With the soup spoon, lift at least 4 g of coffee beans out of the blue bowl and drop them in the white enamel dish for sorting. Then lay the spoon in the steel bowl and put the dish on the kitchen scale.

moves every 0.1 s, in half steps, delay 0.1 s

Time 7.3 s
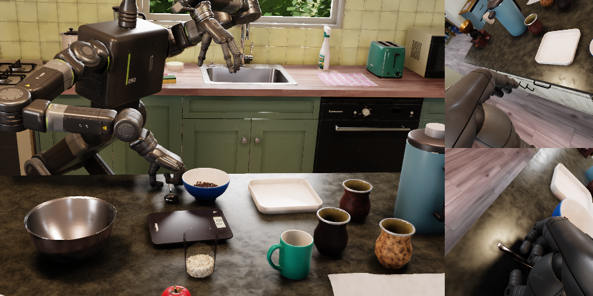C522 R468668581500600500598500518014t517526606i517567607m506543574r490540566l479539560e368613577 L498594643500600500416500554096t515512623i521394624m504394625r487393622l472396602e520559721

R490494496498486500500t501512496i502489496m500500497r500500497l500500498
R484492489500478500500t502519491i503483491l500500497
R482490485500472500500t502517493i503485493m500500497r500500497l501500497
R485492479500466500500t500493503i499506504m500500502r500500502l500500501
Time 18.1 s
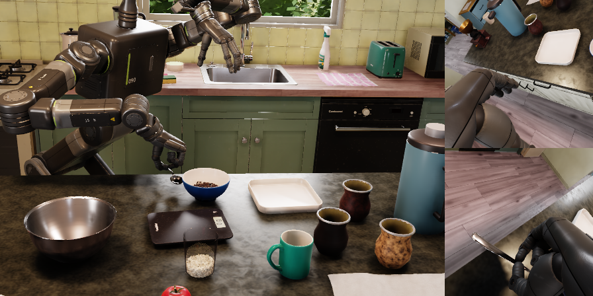C522 R468657591500600500586500551000t517537606i519552608m506545565r490542557l478541552e372613576 L498594643500600500416500554096t515512623i521394624m504394625r487393622l472396602e520559722

R498454498502508500500m500499503r500499502l501499502
R500454496502510500500
R504454496502512500500
R512456494504518500500
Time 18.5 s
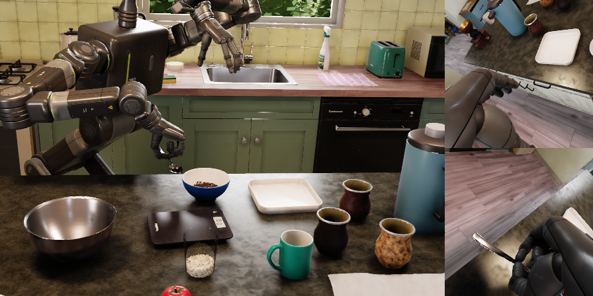C522 R468648590500600502590499544000t517537606i519552608m506543567r490542559l479540554e372610575 L498594643500600500416500554096t515512623i521394624m504394625r487393622l472396602e520559722

R522460493506522500500
R532468491506526500500
R538478491506530500500
R540482489506532500500
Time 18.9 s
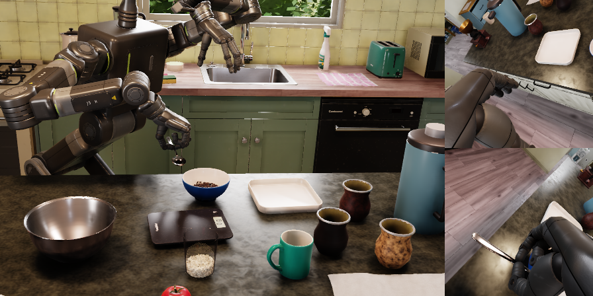C522 R473642588500600506595498530000t517537606i519552608m506543567r490542560l479540554e375610575 L498594643500600500416500554096t515512623i521394624m504394625r487393622l472396602e520559722

R540482489506532500500
R540484489506530500500
R540486489506530500500
R540490489506530500500
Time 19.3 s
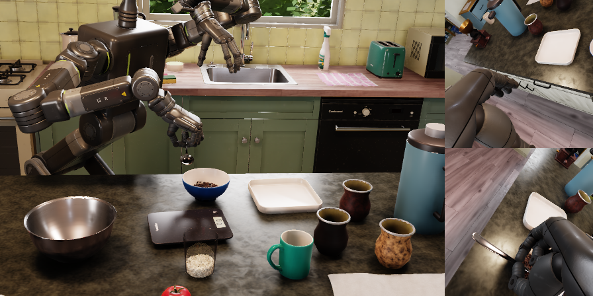C522 R483639585502599512600497505000t517537606i519552608m506543567r490542560l479540554e383612573 L498594643500600500416500554096t515512623i521394624m504394625r487393622l472396602e520559722

R540494489506532500500
R540498487506532500500
R540500487506532500500
R539502485506532500500
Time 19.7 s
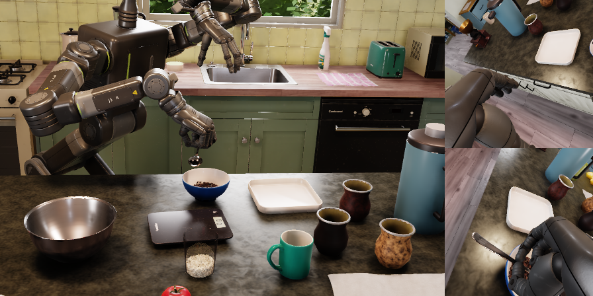C522 R492639583504599516598498482000t517537606i519552608m506543567r490542560l479540554e391614573 L498594643500600500416500554096t515512623i521394624m504394625r487393622l472396602e520559722

R538502487506530500500e532500499
R532502489506526500500
R526500493504520500500
R514500496502512500500
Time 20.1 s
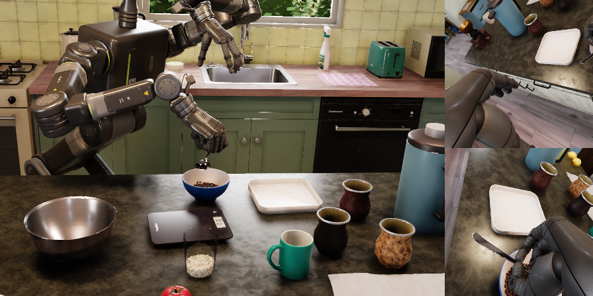C522 R499640580507598519593500464000t517537606i519552608m506543567r490542560l479540554e397614573 L498594643500600500416500554096t515512623i521394624m504394625r487393622l472396602e520559721

hold
hold
R498496502
hold
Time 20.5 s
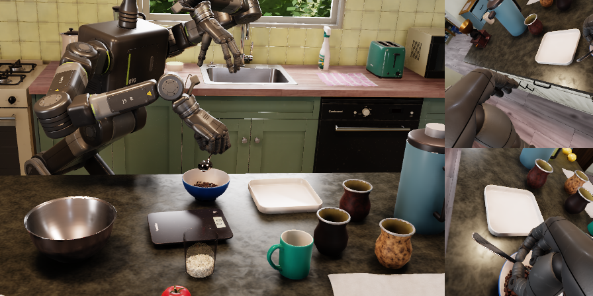C522 R499640580508598519592500462000t517537606i519552608m506543567r490542560l479540554e397614573 L498594643500600500416500554096t515512623i521394624m504394625r487393622l472396602e520559721

hold
R500514500504500502500
R500534496508500506500
R502548492510500510500
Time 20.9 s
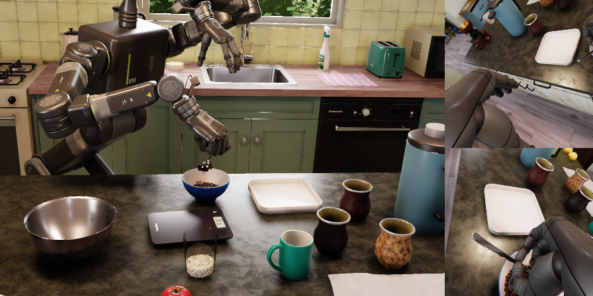C522 R499644579506597522592503462000t517537606i519552608m506543567r490542560l479540554e398616574 L498594643500600500416500554096t515512623i521394624m504394625r487393622l472396602e520559721

R504546492510500510500
R502538496508500506500
R500528500
R498518502
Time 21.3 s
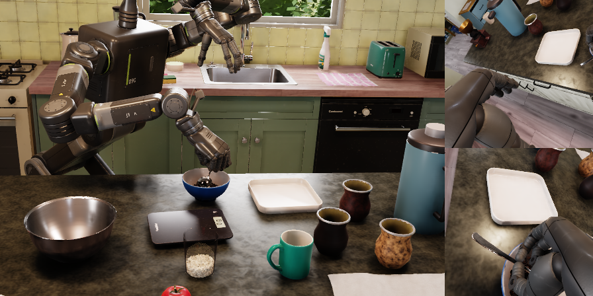C522 R500653578501596528592510462000t517537606i519552608m506543567r490542560l479540554e400618575 L498594643500600500416500554096t515512623i521394624m504394625r487393622l472396602e520559721

R498514502
R500508502500500502500t501503499i501496497r499500501l500500501
R500500502
hold
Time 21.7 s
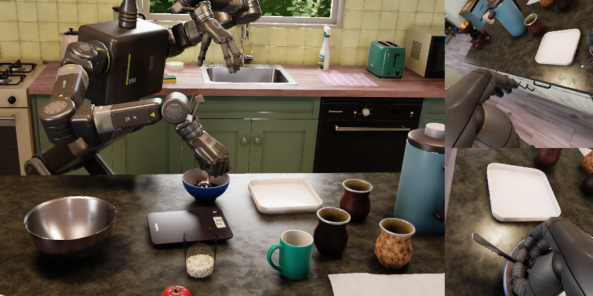C522 R500655578500596528592511462000t518537606i519552608m506543567r490541560l479540555e400619575 L498594643500600500416500554096t515512623i521394624m504394625r487393622l472396602e520559721

hold
hold
Ri501497498r500500499l500500499
Rt500501500i500499500r500500499l500500499
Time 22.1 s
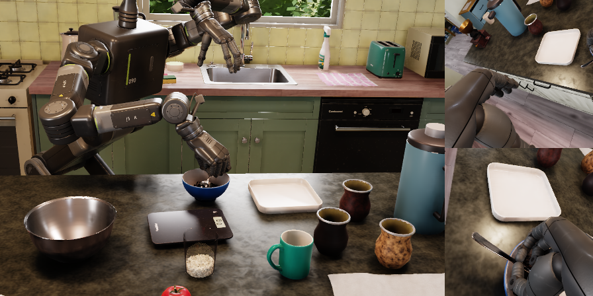C522 R500655578500596528592511462000t518537606i519552608m506543567r490541560l478540555e400619575 L498594643500600500416500554096t515512623i521394624m504394625r487393622l472396602e520559721

Rt500499500i500501500r500500501l500500501
Rt500498500r500500501l500500501
Rt500497500i500502500
Rt500497500i499503500
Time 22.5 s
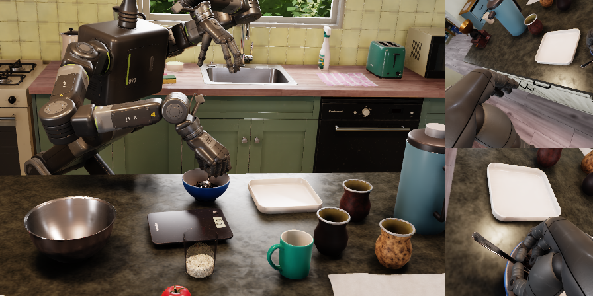C522 R500655578500596528592511462000t518535606i520552607m506544567r490541561l478540555e400619575 L498594643500600500416500554096t515512623i521394624m504394625r487393622l472396602e520559721

Rt500495500i499509500m500500501
Rt500494500i498513500m500500502r500500502l501500502
Rt500497500i499509500m500500502
Ri499506500m500500505r500500502
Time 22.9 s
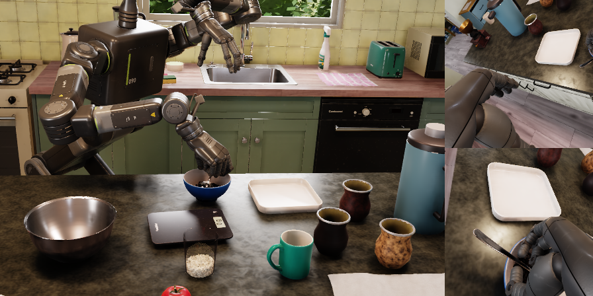C522 R500655578500596528592511462009t517529606i518564607m506543569r490541562l478540557e400619575 L498594643500600500416500554096t515512623i521394624m504394625r487393622l472396602e520559721

Rm500500505r500500502l500500502
Ri499502501r500500502
Ri500500501
Rr500499501
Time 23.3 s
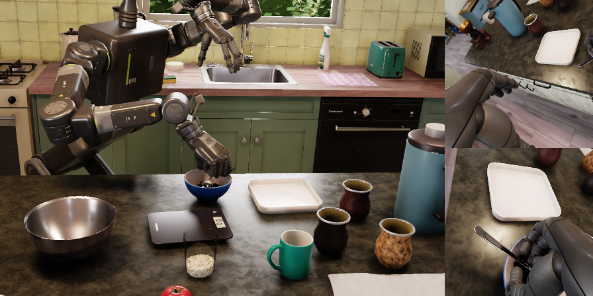C522 R500655578500596528592511462010t518530606i517566608m506543574r490541564l478540559e400619575 L498594643500600500416500554096t515512623i521394624m504394625r487393622l472396602e520559721

Ri500499500r500499501l501499501
Ri500499500
Ri500499500
Ri500499500r500500501
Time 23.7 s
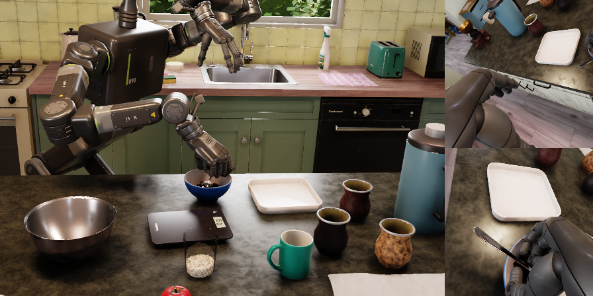C522 R500655578500596528592511462009t518530606i517565608m506543574r490540565l479539560e400619575 L498594643500600500416500554096t515512623i521394624m504394625r487393622l472396602e520559721

Ri500499500
hold
R500492500
R500474496
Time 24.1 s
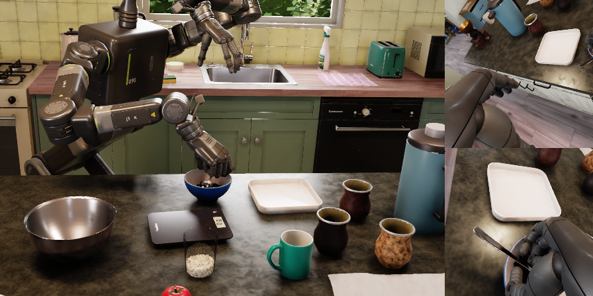C522 R500654578500596528592511462009t518530606i517564608m506543574r490540566l479539560e400619575 L498594643500600500416500554096t515512623i521394624m504394625r487393622l472396602e520559721

R500458492
R498454490
R498460492
R498476496
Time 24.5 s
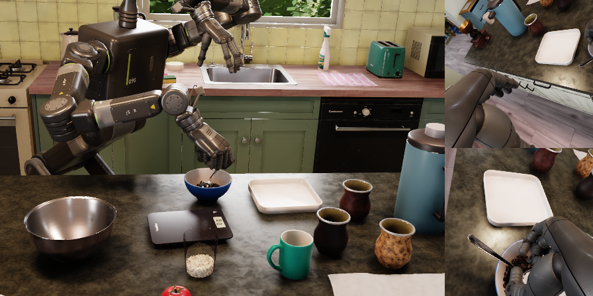C522 R500647576500596528592511462009t518530606i518564608m506543574r490540566l479539560e400617574 L498594643500600500416500554096t515512623i521394624m504394625r487393622l472396602e520559721

R500490500
hold
hold
hold
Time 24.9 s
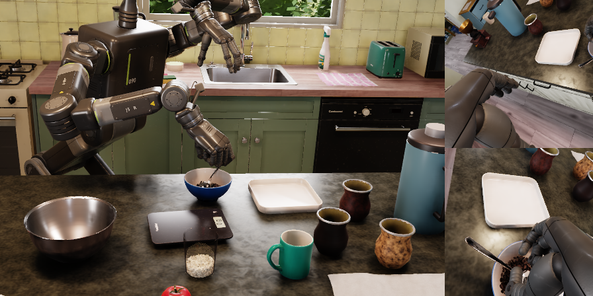C522 R500646575500596528592511462009t518530606i518564608m506543574r490540566l479539560e401616574 L498594643500600500416500554096t515512623i521394624m504394625r487393622l472396602e520559721

hold
Rt500498504i500504505m500500504
Rt500487514i500516515m499505523
Rt501474518i502530517m497528544
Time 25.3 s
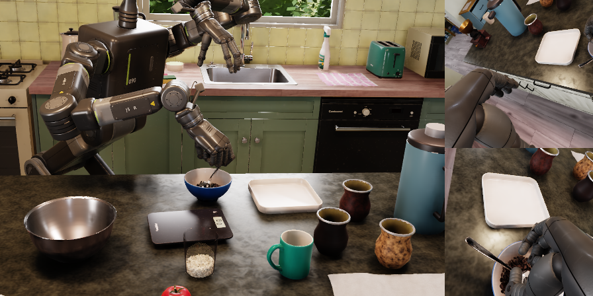C522 R500646575500596528592511462015t518526612i517570616m507543581r490540566l479539560e401616574 L498594643500600500416500554096t515512623i521394624m504394625r487393622l472396602e520559721

Rt499465513i505533510m498552544
Rt499471504i506524501m499551527
Rt497483499m503537507
Rm503518500
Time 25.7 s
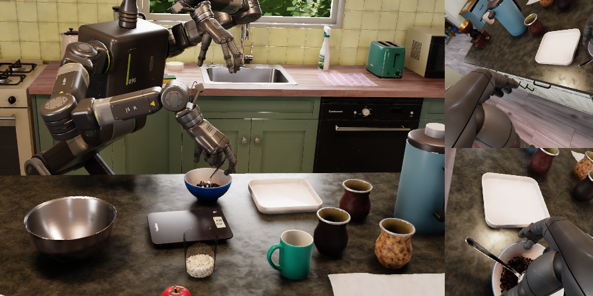C522 R500646575500596528592511462096t516490624i523605625m504598626r490540566l479539560e401616574 L498594643500600500416500554096t515512623i521394624m504394625r487393622l472396602e520559721

Rm502508499
hold
R500496504t500502501i501497501m500497500
R500492506492492500500t500507501i501492500m500491500
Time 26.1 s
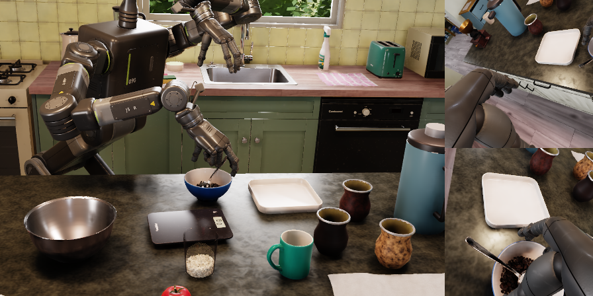C522 R500646575500596528592511462096t515488623i523603625m506605625r490540566l479539560e401616574 L498594643500600500416500554096t515512623i521394624m504394625r487393622l472396602e520559721

R500486510484482501500t500513501i500489500m500488500
R499480516474472503500t500513501i500490499m500488500
R499476520468464503500i500490499m500488500
R499474522464458505500i500487500m500488500
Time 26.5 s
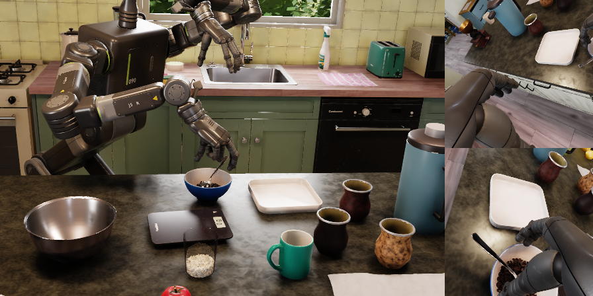C522 R500643577495599511597507478072t515503626i524590625m506590625r490540566l479539560e403614574 L498594643500600500416500554096t515512623i521394624m504394625r487393622l472396602e520559721

R497476520462456505500t500502498i500487500m500488500
R497476520462458505500t500507499i500487500m500488500e510478498
R497478520462458505500t500510499i500488500m500488500
R497480522462458505500t500511500i500490500m500488500
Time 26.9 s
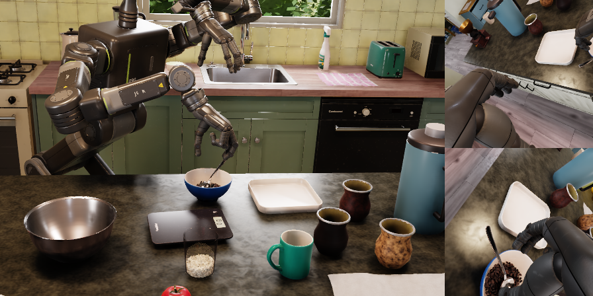C522 R499638579493598482599508507049t515510624i524573625m506575625r490540566l479539560e405610574 L498594643500600500416500554096t515512623i521394624m504394625r487393622l472396602e520559721

R497486522462456505500t500512500i500496500m500495500
R497488520462456505500t500511500i500498500m500496500
R495490518462458505500t500507500i500501500m500499500
R493492520464458505500t500507498i500494499m500494498r500500499l500500499
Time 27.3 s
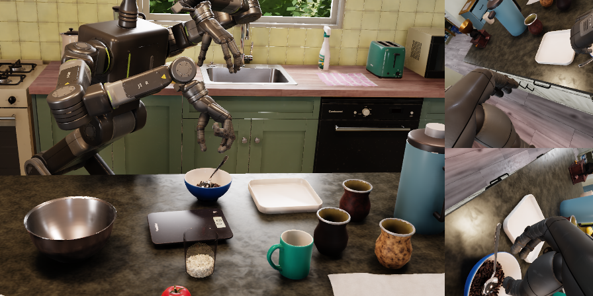C522 R499636582500589454592517534031t515522624i524568625m506568625r490540566l479539560e406608574 L498594643500600500416500554096t515512623i521394624m504394625r487393622l472396602e520559721

R493494520464458505500t500501500i500499500m500499500r500499500l500501500
R493496518462456505500t500503500m500499500r500499500
R493498518462458505500t501514497i499495499m500494498r500500498l500500499
R493502516462458505500t500500501i500501500m500501500r500501500l500499500
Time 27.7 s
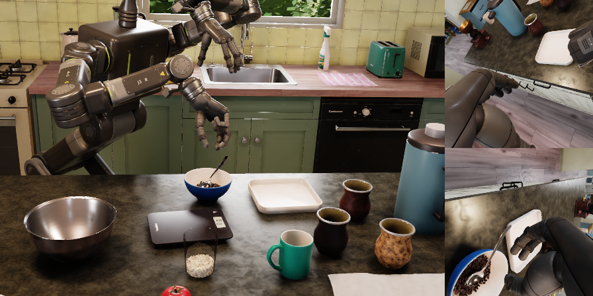C522 R498635585515574434578533554022t515528623i523566625m506565624r490540566l479539559e405607573 L498594643500600500416500554096t515512623i521394624m504394625r487393622l472396602e520559721

R493504516464458505500t500498501m500503501
R493506516464458505500t499494502r500500501l500500501
R493508516462456505500
R494512514462456505500
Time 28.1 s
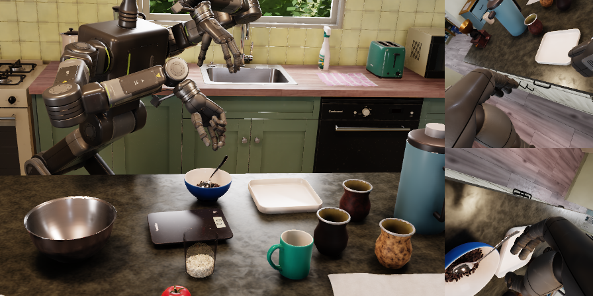C522 R498636587535555424558551564026t515527625i524567625m506567625r490540566l478539560e402607573 L498594643500600500416500554096t515512623i521394624m504394625r487393622l472396602e520559721

R492514514462458505500l501500500
R494514514464458505500e478496497
R494518512462456505500
R494520510462458505500
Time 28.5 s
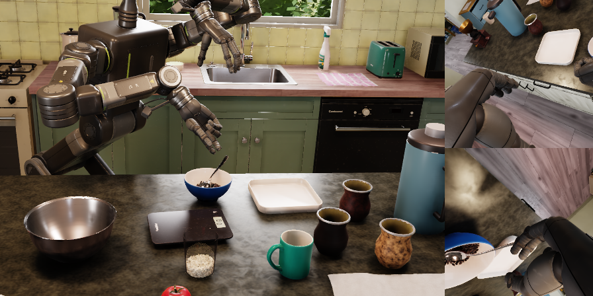C522 R497638589557535426536570562026t515526625i524567625m506567625r490540566l479539560e398607572 L498594643500600500416500554096t515512623i521394624m504394625r487393622l472396602e520559721

R492526512462458505500
R492528510462456505500
R494528510464456505500
R494526508466460505500
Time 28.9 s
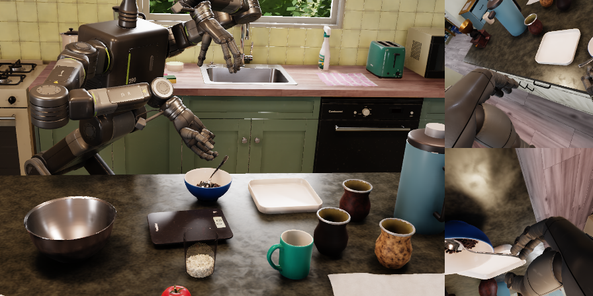C522 R497643591575521438518585550026t515526625i524567625m506567625r490540566l479539560e393608572 L498594643500600500416500554096t515512623i521394624m504394625r487393622l472396602e520559721

R494524508468464503500
R496520508472470503500
R498512506480478503500
R500504504
